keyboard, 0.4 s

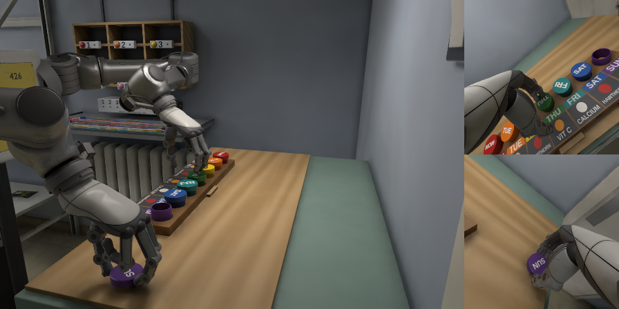R -160 313 448, 0 100 -1, 96 0 -28, 42, tips 14 20 134, 26 79 135, 6 78 135, -11 44 69. L -119 271 833, 0 100 0, -92 1 40, 57, tips 13 -14 134, 26 -87 136, 7 -87 136, -11 -45 67. Base. Camera 1208, 0 28 96, 100 0 0

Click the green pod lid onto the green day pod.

R> d7 r39 w74 q3 x15 thumb -1 -1 0 ring 0 1 -5 L> a4 f21 w2 ring 0 1 1
